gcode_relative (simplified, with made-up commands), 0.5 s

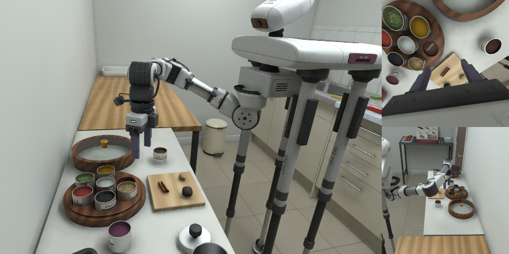R 689 123 128, 0 0 -100, -58 -81 0, 74. Base. Camera 827 805 485, -37 -85 -38, -93 37 7

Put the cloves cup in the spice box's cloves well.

G91 G1 X-62.0 Y-85.5 Z-26.8 A0.1 B-0.4 C0.6 S73.9
